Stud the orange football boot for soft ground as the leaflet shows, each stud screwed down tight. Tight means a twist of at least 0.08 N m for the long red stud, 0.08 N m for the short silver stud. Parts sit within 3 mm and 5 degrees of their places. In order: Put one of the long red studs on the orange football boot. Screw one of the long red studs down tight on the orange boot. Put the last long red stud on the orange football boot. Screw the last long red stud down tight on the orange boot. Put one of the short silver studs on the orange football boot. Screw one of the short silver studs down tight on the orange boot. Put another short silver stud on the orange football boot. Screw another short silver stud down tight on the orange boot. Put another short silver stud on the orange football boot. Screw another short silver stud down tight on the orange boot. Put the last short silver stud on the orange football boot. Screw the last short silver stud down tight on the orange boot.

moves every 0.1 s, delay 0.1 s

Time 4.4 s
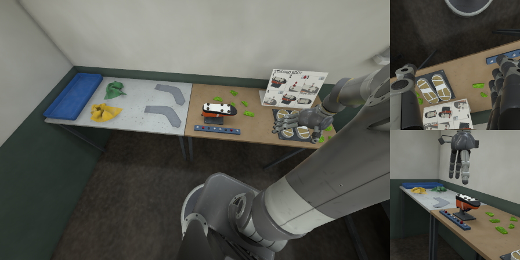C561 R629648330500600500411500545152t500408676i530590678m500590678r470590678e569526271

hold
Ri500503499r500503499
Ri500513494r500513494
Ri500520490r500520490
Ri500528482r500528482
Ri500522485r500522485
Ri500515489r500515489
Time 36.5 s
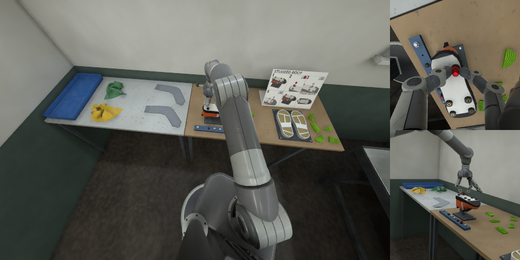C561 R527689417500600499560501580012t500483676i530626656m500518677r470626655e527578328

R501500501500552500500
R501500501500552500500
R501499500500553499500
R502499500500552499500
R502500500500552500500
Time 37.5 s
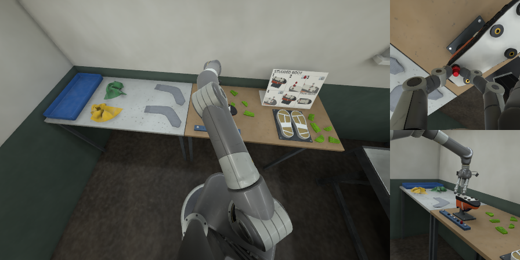C561 R527689417500600500545500411012t500483676i530626656m500519677r470626655e512587325

R500500498500530500500
hold
hold
hold
Rt500493499m500504499
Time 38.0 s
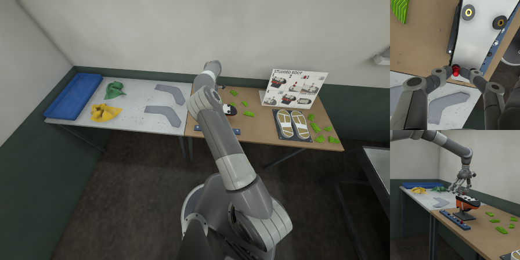C561 R527689418500600500510500400012t500483676i530626656m500519677r470626655e510589325

Rt500495498
Rt500495498
Rt500494498m500506500
R500500500500500500500t500495501m500503501
Rt500496502m500502502
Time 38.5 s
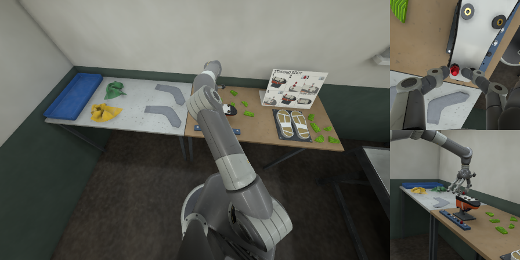C561 R527689417500600500510500401026t500475674i530626656m500525676r470626655e510588325

hold
R501500499
Rm500499501
hold
R500500500m500500501
Rm500501501
R500500500500496500500m500502501
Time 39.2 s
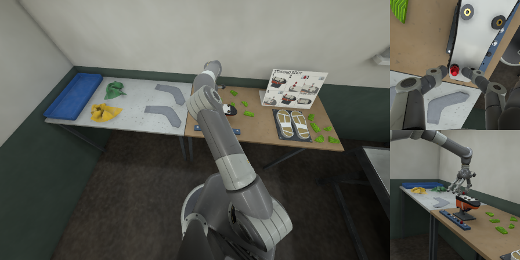C561 R527689417500600500510500401027t500473676i530626656m500524678r470626655e510588325

R500500500500478500500
R501500500500458500500m500503500
R501500500500449500500
R501499500500448500500m500500499
R500499500500448500500
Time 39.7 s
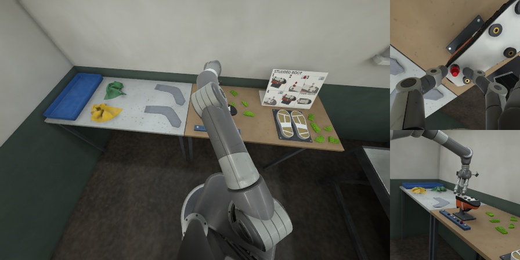C561 R527689417500600500576500434030t500473676i530626656m500526678r470626655e516584326

R500499500500449500500m500499500
R501500500500449500500m500499500
R500499500500449501500
R500500500500448501500e512496502
R500500500500448500500
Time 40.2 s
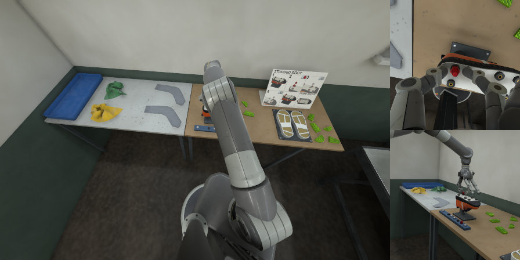C561 R527689417500600500596500529028t500473676i530626656m500525678r470626655e523580327

R500499500500449500500
R500499500500449500500
R501500500500448500500
R499500500500448500500
R500500500500449500500
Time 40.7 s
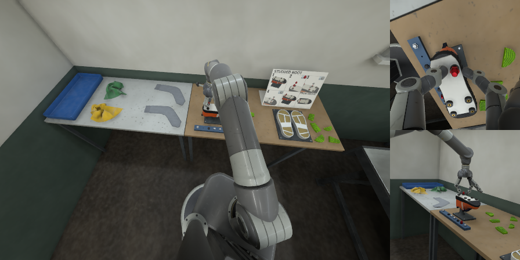C561 R526689418500600500526500597027t500474675i530626656m500525678r470626655e531577328

R501501499499449500500t500498501
R501500499500449500500
R500500499500448500500t500496502
R499499500500448500500t500498501
R500500500500449500500t500499500
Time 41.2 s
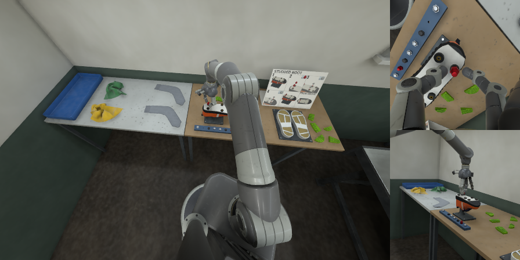C561 R526689418500600500432500573030t500472677i530626656m500525678r470626655e539577329

R500501500500449500500t500501499
R500500499500448500500
R500500499500449500500
R500500500500449500500
R500500500500448500500
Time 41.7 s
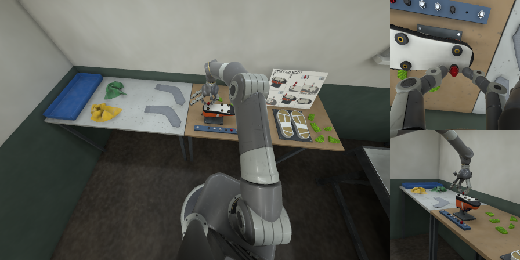C561 R526689417500600500402500481029t500473676i530626656m500525678r470626655e546577330

R501500500500452500500
R501500500500471500500
R500499500500491500500
hold
hold
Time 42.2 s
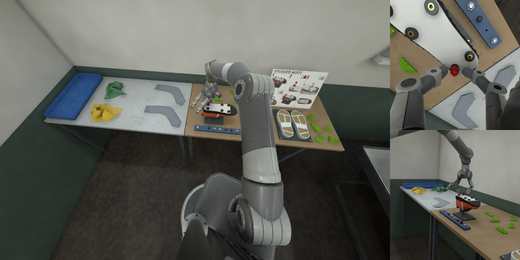C561 R527689417500600500421500439029t500473676i530626656m500525678r470626655e549578331

Rt500507501m500496501
Rt500512498m500491497
Rt500512498m500491497
Rt500513496m500491497
Rt500513496m500491497
Rt500513496
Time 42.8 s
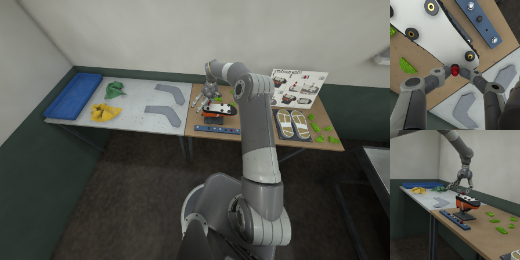C561 R527689417500600500421500439013t500482675i530626656m500518677r470626655e549578330

Rm500491496
Rm500490496
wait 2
R498500498500522500500
R498500499500545500500e486497499
R498500499500552500500
R498500499500552500500
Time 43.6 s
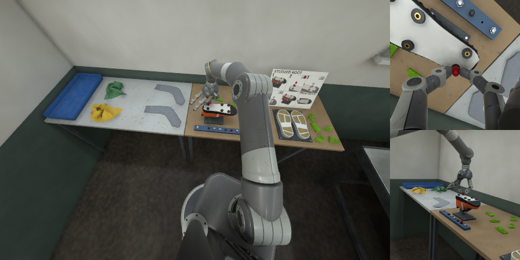C561 R527689418500600500402500479012t500483676i530626656m500518676r470626655e545577330

R498500499500552500500
R497500500500553500500
R497500500500553501500
R498500500500552501500
R498500501500552500500
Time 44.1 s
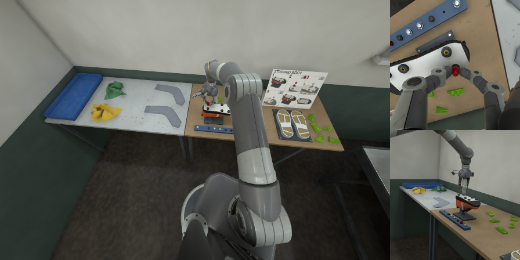C561 R527689417500600500430500572012t500483676i530626656m500518676r470626655e538577329

R498500501500552500500
R498500501501552500500
R499500502501552500500
R499500502500552500500
R499500502500552500500e482505498
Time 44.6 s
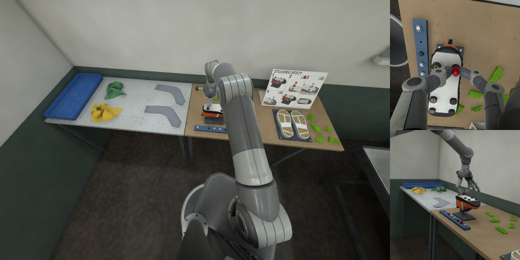C561 R527689417500600500524500597012t500483676i530626656m500518676r470626655e531578329

R500500501500552499500
R500500501501553499500
R500500501501552500500
R501500501500552500500
R501500501500552500500
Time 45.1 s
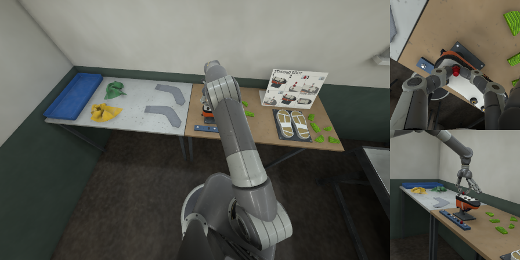C561 R527689417500600500595500532012t500483676i530626656m500519676r470626655e523580327

R502500500500552499500
R502500500500552499500
R502500500500552500500
R502500499500552500500
R501500498500552499500
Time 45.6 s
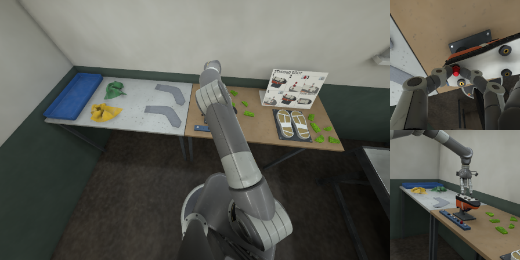C561 R527689417499600500577500436012t500483676i530626656m500519676r470626655e516584326

R501500498500551499500
R501500498500548500500
R501500498500530500500
hold
hold
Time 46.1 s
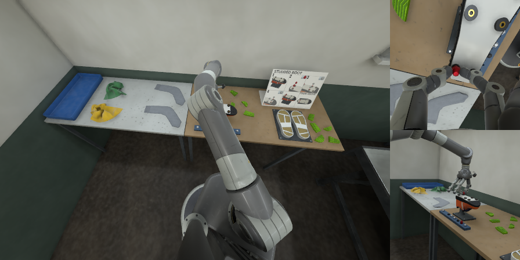C561 R527689418500600500510500401012t500483676i530626656m500519676r470626655e511588325

hold
Rt500494499m500504499
Rt500495498
Rt500495498
R500500499t500495498m500506500
Rt500492500m500503501
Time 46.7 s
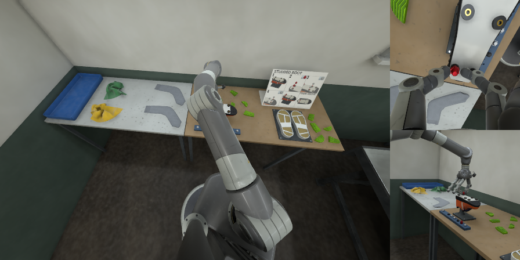C561 R527689417500600500511500401021t500478674i530626656m500522675r470626655e511588325

Rt500495501
Rt500497502m500500502
Rt500500502
hold
Rm500499501
Rm500499501
Rm500499501
R500500500500497500500m500500501
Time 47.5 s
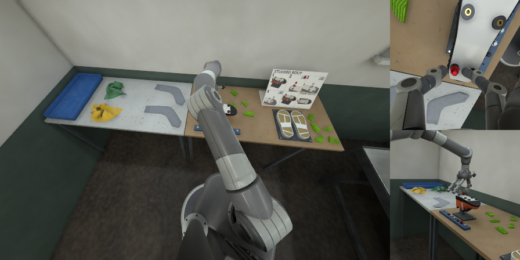C561 R527689417500600500511500401027t500473676i530626656m500523678r470626655e511588325

R501500500500478500500m500501501
R501500500500458500500m500503501e508493501
R501499500500449500500m500502500
R500500500500448500500m500501499
R500500500500448500500
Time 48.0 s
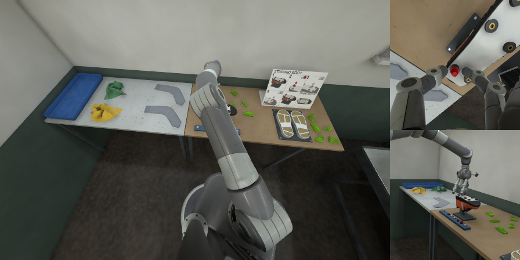C561 R527689417500600500569500427029t500473676i530626656m500525679r470626655e515584326

R500499500500448500500
R501499500500449500500
R500499500500449500500
R500500500500448500500
R500500500499448500500
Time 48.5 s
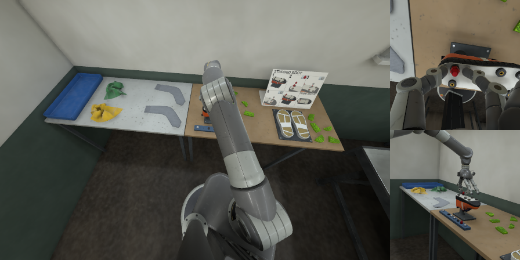C561 R527689417500600500598499520028t500473676i530626656m500525678r470626655e523580327

R500500500499449500500
R500500500500449501500
R500499500500448501500
R500499500500448500500
R501500500500449499500e510499502
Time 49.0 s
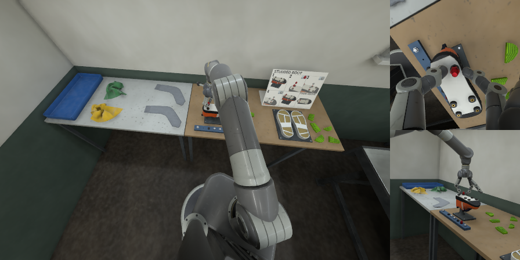C561 R526689418499600500535500594028t500473676i530626656m500525678r470626655e531578328

R507500499500449499500
R505500498499448501500t500499500
R501501499499448500500t500497500
R498501500500448500500t500498500
R499500500500448500500t500499500
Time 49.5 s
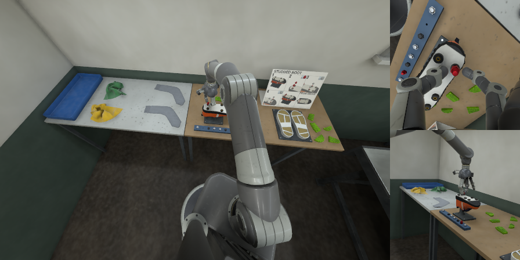C561 R526689417500600500439500579028t500473676i530626656m500525678r470626655e539577329

R501499500500448500500
R500500499500449500500t500501500
R500500499500449500500
R500500500500448500500
R501500500500448500500
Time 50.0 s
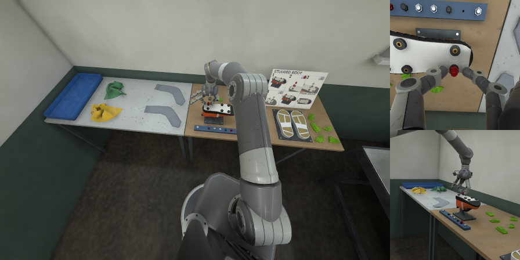C561 R526689417500600500400500490028t500473676i530626656m500525678r470626655e546577330

R501500500500452500500
R500500499500471500500
hold
hold
hold
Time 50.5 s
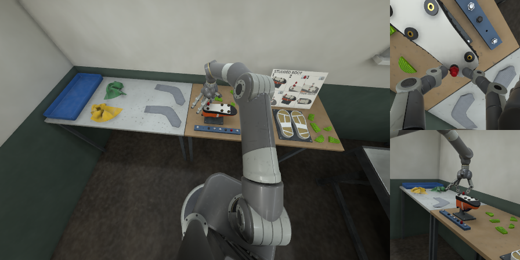C561 R527689417500600500421500438028t500473676i530626656m500525678r470626655e549578331

Rt500521496m500486497
R500499500500500500500m500485496
Rt500521495m500485495
Rt500523492m500485494
Rt500523491m500483493
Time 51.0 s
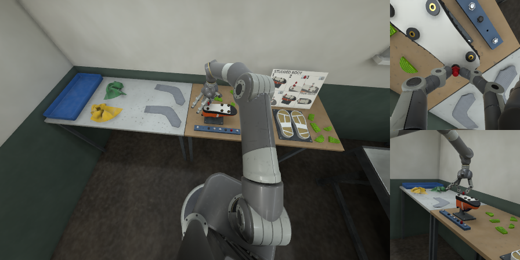C561 R527689417500600501421501438012t500483676i530626656m500519677r470626655e549578330

hold
hold
Rm500481492
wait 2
R496500498499522501500
R496500498499543501500
R496500498500551500500e484497498
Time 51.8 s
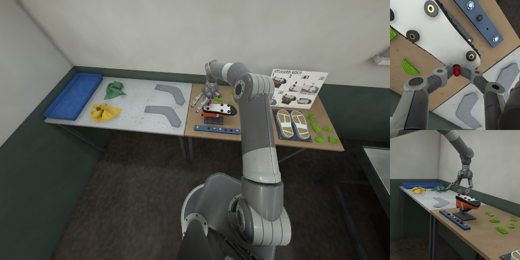C561 R527689418500600500409500458011t500485676i530626656m500520677r470626655e547578330

R495500499500553500500e482498498
R495500499500553500500
R495500500500553501500
R495500501500553501500
R496500502500553500500
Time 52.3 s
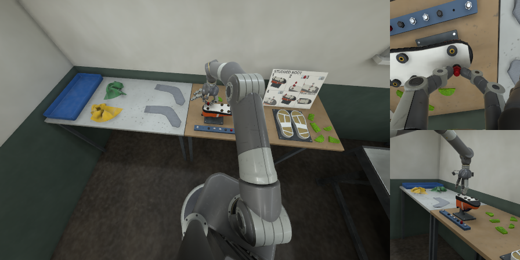C561 R527689417500600500417500555011t500485676i530626656m500520677r470626655e539577330

R496500502501553500500
R497500503501553500500
R497500503500553500500
R498500504501553500500
R499500504501553500500
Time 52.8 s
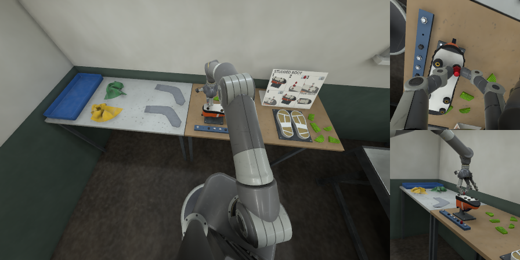C560 R527689417500600499504501600011t500485676i530626656m500520677r470626655e532577329

R500500503501552500500
R501500503501552500500
R501500503500553500500
R502500503500553499500e483508498
R503500502500553499500
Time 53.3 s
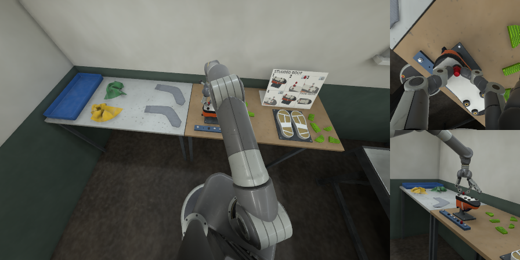C561 R526689417499600499587501549011t500486676i530626656m500520677r470626655e524580327

R503500501501554499500
R504500500501553500500
R504500500500553500500
R504501499499551499500
R504500498500533499500
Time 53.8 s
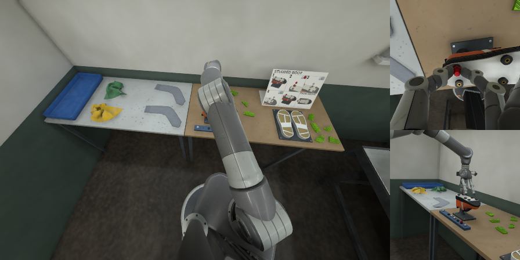C561 R526689418499600500588501452012t500486676i530626656m500521677r470626655e517583326

R504500498500513499500
hold
hold
Rt500508495i500498502m500495497r500498502
Rt500481498i500494506m500501497r500495505
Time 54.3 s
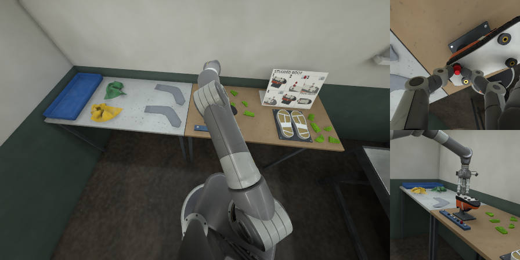C561 R526689417500600500577500436013t500486676i530626656m500522677r470626655e516584326

Rt500492495i500493506m500485491r500493506
Rt500500493i500493506m500478488r500493506
Ri500492506r500492506
Rt500508492i500492506m500483479r500492506
R498500500500499500500t500509483i500492506m500488477r500492506
